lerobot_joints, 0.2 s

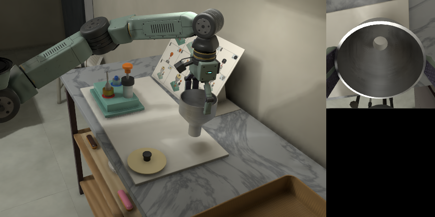R joints 1 113 85 64 70 104 134, 712 -354 176, 0 0 -100, -39 -92 0, 115. Torso joints 584. Camera 79 -909 664, 56 64 -53, 77 -64 5
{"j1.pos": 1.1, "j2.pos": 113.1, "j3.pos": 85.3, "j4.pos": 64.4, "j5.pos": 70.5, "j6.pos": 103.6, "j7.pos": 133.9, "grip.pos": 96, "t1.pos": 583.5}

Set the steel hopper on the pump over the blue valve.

{"j1.pos": -0.4, "j2.pos": 116.0, "j3.pos": 83.9, "j4.pos": 60.4, "j5.pos": 69.6, "j6.pos": 107.4, "j7.pos": 136.8, "grip.pos": 91, "t1.pos": 583.6}
